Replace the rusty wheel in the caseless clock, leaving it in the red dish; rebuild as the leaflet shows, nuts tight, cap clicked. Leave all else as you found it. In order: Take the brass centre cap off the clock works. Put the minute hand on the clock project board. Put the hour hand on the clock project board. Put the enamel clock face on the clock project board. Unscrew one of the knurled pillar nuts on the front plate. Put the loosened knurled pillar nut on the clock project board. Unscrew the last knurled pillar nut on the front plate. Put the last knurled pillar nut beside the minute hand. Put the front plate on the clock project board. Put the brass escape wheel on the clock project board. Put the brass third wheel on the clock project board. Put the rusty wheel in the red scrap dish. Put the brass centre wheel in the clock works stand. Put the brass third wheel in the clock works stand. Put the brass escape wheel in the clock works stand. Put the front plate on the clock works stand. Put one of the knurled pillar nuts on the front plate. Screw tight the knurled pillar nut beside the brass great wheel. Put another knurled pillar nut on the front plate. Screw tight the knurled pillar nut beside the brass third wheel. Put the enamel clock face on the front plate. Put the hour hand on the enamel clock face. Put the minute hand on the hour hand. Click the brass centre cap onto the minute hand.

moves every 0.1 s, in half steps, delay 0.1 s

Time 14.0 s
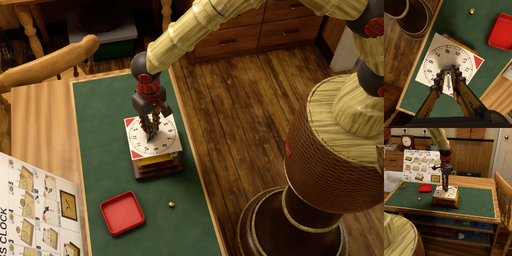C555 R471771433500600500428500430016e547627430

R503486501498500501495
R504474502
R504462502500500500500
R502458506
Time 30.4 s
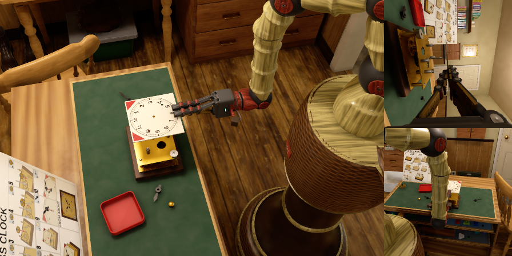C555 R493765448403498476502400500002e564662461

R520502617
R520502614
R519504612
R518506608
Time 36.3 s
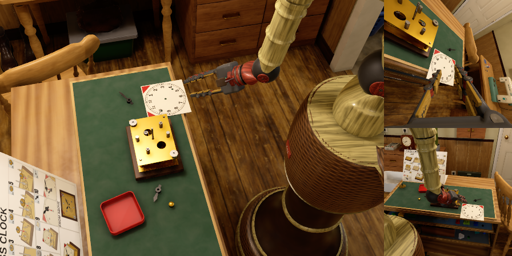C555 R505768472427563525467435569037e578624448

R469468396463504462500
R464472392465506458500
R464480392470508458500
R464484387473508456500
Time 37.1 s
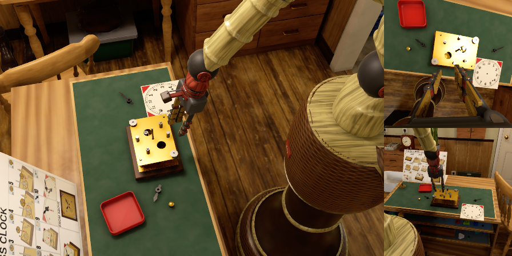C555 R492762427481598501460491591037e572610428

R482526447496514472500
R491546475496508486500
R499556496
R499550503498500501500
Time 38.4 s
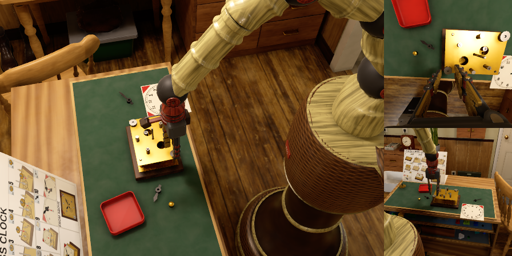C555 R489775417499600499467500594037e555622422

hold
hold
R503512501
R503526501500500500479
R503528501
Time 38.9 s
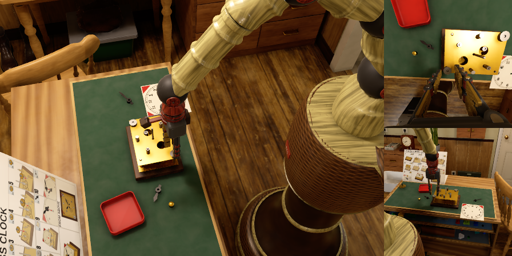C555 R489776417499600499467500594037e554623422

R501516502
hold
hold
hold
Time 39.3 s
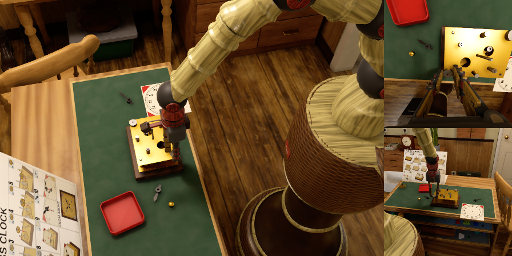C555 R489781417500600499467500594025e552626422

hold
hold
hold
R502496503500450500490
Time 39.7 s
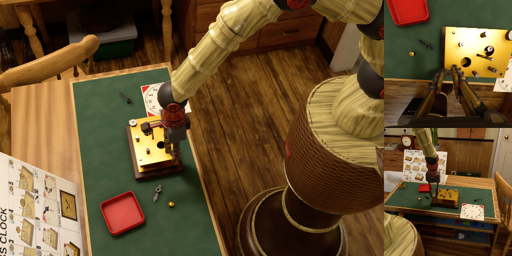C555 R489781416499600499467500594023e552626422

R502496503500402500500
R502496503500380500500
R502496503500378500500
R502496503500378500500
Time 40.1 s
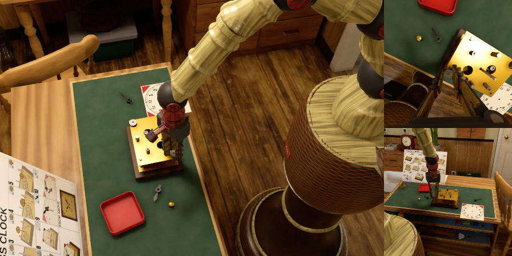C555 R489781417500600499422500562023e552626422

R501496502501378502500
R501494502499378503500
R501494502498380501500
R501494502498380501500
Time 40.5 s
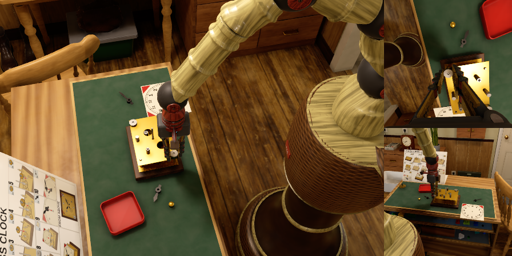C555 R489781417500600500402500478023e552626422

R501494502501378502500
R501494502501380502500
R501494502498380501500
R501494502498380501500
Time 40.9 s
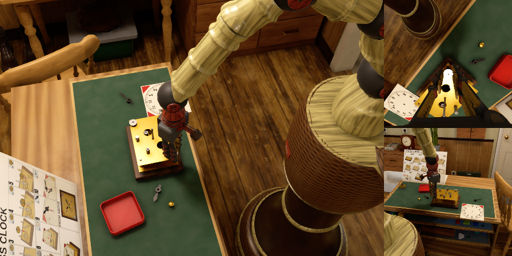C555 R489781417499600500455500411023e552626422

R501494502498380501500
R501494502500380500500
R501494502500378500500
R501494502498378501500
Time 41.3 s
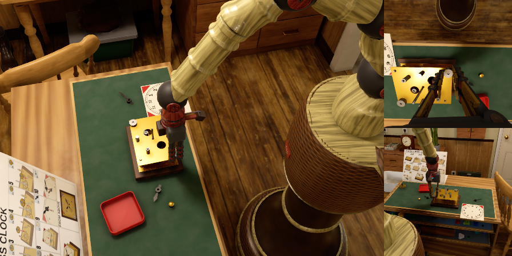C555 R489781417500600500541500409023e552626422

R501494502498380501500
R503494501500380500500
R503494501500380500500
R503494501500380500500
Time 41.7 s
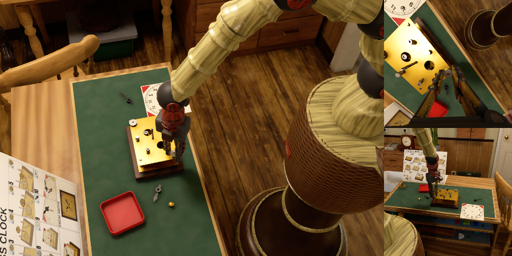C555 R489781417500600500597500474023e552626422

R503494501498380501500
R503494501498378501500
R504494502498378501510
R502494503499380503509
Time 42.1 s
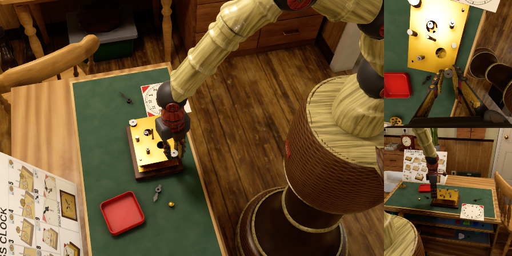C555 R489781417500600500581500558023e552626422

R502494503499396503500
R501494502500478500500
R504498502499568498500
R503500501500612500500
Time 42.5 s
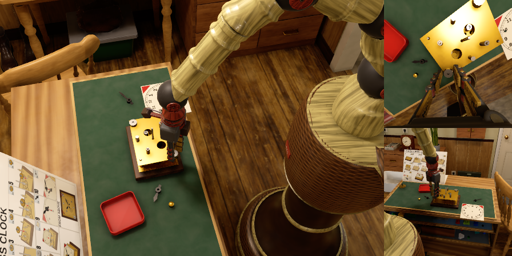C555 R489780417499600500534500594033e553626422

R502498503500622500500
R502496503500622500500
R502496503500622500500
R504498502500620500500
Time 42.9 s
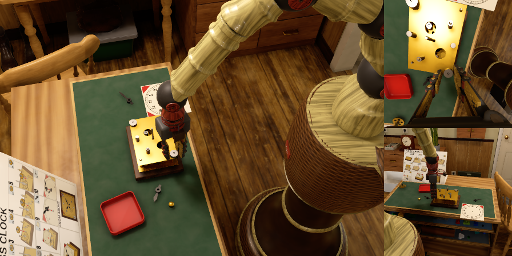C555 R489780417499600500593501536032e552626422

R503498501500620500500
R501498502500622500500
R502496503500622500500
R502496503499622498500
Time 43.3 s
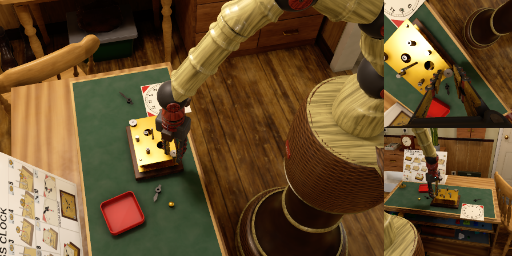C555 R489780417499600500587501450032e552626422

R504496502499620498500
R504498502500620500500
R504496502500622500500
R503496501500622500500
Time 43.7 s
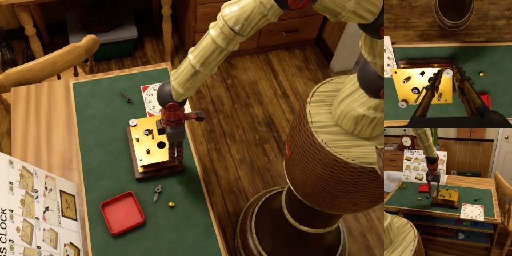C555 R489780417500600500516500401032e552626422

R501496502500620500500
R502498503500620500500
R502496503500622500500
R504496502500622500500
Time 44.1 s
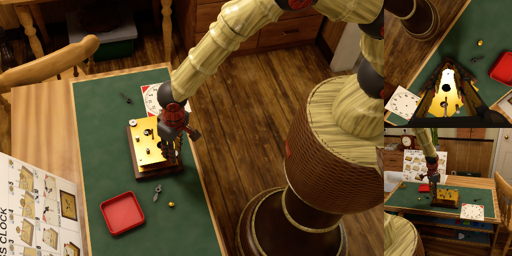C555 R489780417499600500433499426032e552626422

R503496501500622500500
R503498501500620500500
R503498501498620501500
R503496501498622501500
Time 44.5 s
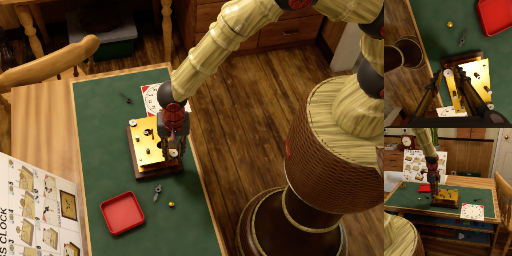C555 R489780417500600500400500506032e552626422

R501496502500622500484
R501496502500620500500
R503498501500604500500
R504496502500522500500
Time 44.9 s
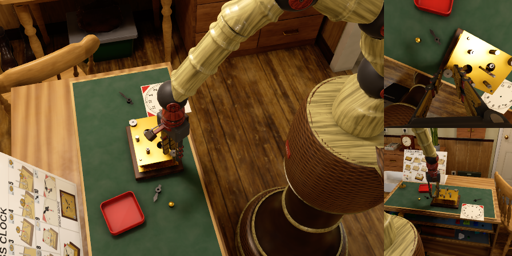C555 R489780417499600500442500581031e553626422

R504496502500434500500
R501496502500388500500
R501496502500378500500
R501496502498378501500
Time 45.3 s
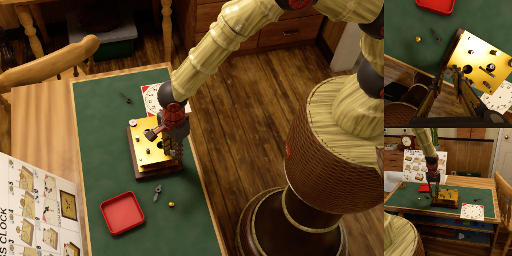C555 R489780417500600500424500565023e553626422

R501496502498378501490
R501496502498378501500
R501496502500378500500
R503496501500380500500
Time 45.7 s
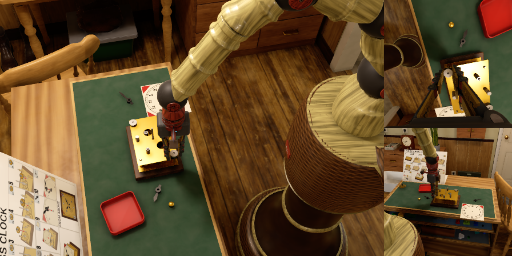C555 R489780417500600499402499481023e553626422

R503496501498380501500
R503496501498378501500
R504496502498378501500
R504496502498378501500
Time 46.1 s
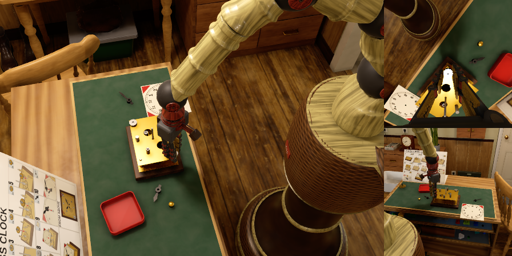C555 R489780417500600500453500412023e553626422

R504496502498378501500
R502496503498378501500
R502496503498380501500
R502496503500380500500
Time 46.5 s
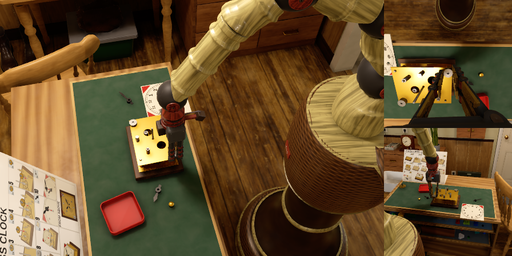C555 R489780417500600500540500408023e553626422

R502496503500378500500
R502496503500378500500
R502496503500378500500
R502496503500378500500
